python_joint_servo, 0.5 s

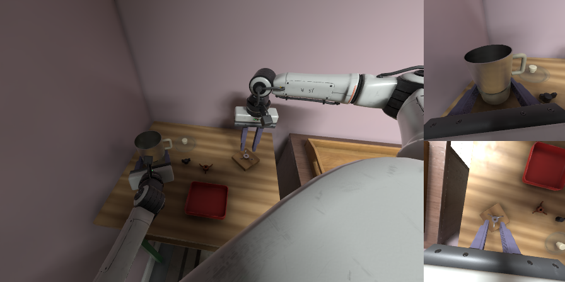R joints 68 75 -79 103 -98 81 -112, 414 -412 73, 0 1 -100, 64 77 0, 32. L joints 25 -7 -50 69 148 37 53, 618 -112 25, 86 -31 -40, -33 -94 0, 85. Torso joints 390. Base. Head -35 46. Camera 135 -46 560, 57 -40 -72, -58 -82 0
right.servo_j([1.185, 1.306, -1.379, 1.796, -1.704, 1.416, -1.963])
right.gripper.move(0.032)
left.servo_j([0.443, -0.123, -0.865, 1.201, 2.578, 0.652, 0.927])
left.gripper.move(0.085)
torso.move(0.390)
base.move(0.000, 0.000, 0.000)
head.move(-0.617, 0.803)

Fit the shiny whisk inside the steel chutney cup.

right.servo_j([1.116, 1.266, -1.410, 1.743, -1.748, 1.326, -1.975])
left.servo_j([0.445, -0.124, -0.864, 1.195, 2.581, 0.652, 0.927])
left.gripper.move(0.075)
head.move(-0.615, 0.802)
